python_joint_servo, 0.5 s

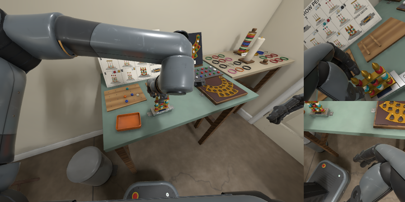R joints -51 79 75 112 134 -110 22, 265 -435 1015, -60 47 -65, 79 25 -56, 96, tips 17 -13 122, 29 106 123, 6 107 125, -18 107 121. L joints 112 41 -80 110 -105 97 -71, 447 -42 958, 10 4 -99, -94 -31 -11, 24, tips 17 -27 124, 25 -67 125, 6 -67 124, -13 -40 67. Torso joints 512. Base. Head -2 46. Camera 131 -3 1268, 69 -3 -72, -4 -100 0
right.servo_j([-0.888, 1.382, 1.309, 1.959, 2.331, -1.927, 0.382])
right.gripper.move(0.096)
right.move_thumb(0.017, -0.013, 0.122)
right.move_index(0.029, 0.106, 0.123)
right.move_middle(0.006, 0.107, 0.125)
right.move_ring(-0.018, 0.107, 0.121)
left.servo_j([1.953, 0.715, -1.402, 1.919, -1.840, 1.693, -1.245])
left.gripper.move(0.024)
left.move_thumb(0.017, -0.027, 0.124)
left.move_index(0.025, -0.067, 0.125)
left.move_middle(0.006, -0.067, 0.124)
left.move_ring(-0.013, -0.040, 0.067)
torso.move(0.512)
base.move(0.000, 0.000, 0.000)
head.move(-0.036, 0.804)

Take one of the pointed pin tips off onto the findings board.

left.gripper.move(0.011)
left.move_thumb(0.017, -0.034, 0.124)
left.move_index(0.025, -0.060, 0.125)
left.move_middle(0.006, -0.059, 0.125)
